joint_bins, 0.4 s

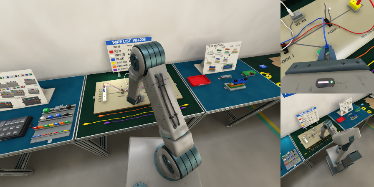R joints -29 41 5 128 61 -38 -16, 522 165 909, 64 -19 -74, -28 -96 0, 11. Torso joints 599. Base. Camera -1 152 1604, 62 2 -78, 3 -100 0

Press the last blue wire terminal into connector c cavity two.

128 128 128 128 128 128 128 60 128 128 128 128
